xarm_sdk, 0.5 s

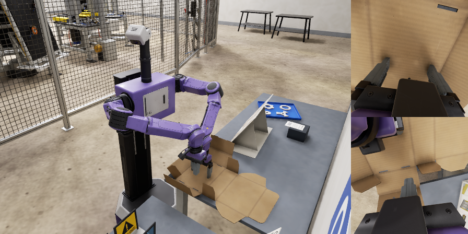R 552 -139 906, 9 0 -100, 99 8 9, 0. L 492 -17 795, 0 0 -100, -100 -8 0, 93. Base. Camera 1141 -919 1733, -60 64 -47, 73 68 0
right.set_servo_cartesian([551.6, -139.0, 906.1, 174.6, 0.2, 94.9])
right.set_gripper_position(0)
left.set_servo_cartesian([491.6, -16.5, 794.9, -180.0, 0.0, -85.2])
left.set_gripper_position(844)
base.move(0.0, 0.0, 0.0)

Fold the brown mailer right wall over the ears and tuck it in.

right.set_servo_cartesian([681.1, -128.2, 902.8, 168.4, 0.1, 94.8])
left.set_servo_cartesian([491.6, -16.5, 785.8, -180.0, 0.1, -85.6])
left.set_gripper_position(850)
base.move(0.1, 0.0, 0.0)
